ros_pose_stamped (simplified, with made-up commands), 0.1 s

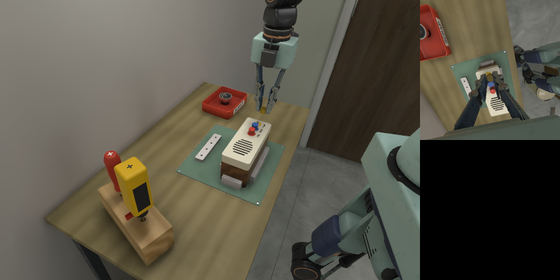R 317 -269 154, -1 0 -100, -96 27 1, 17. Camera 345 359 525, 15 -76 -64, -98 -21 2
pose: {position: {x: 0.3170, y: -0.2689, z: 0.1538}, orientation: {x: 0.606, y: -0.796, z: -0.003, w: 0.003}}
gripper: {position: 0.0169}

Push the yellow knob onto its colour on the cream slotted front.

pose: {position: {x: 0.3251, y: -0.2619, z: 0.1389}, orientation: {x: 0.606, y: -0.796, z: -0.004, w: 0.001}}
gripper: {position: 0.0000}
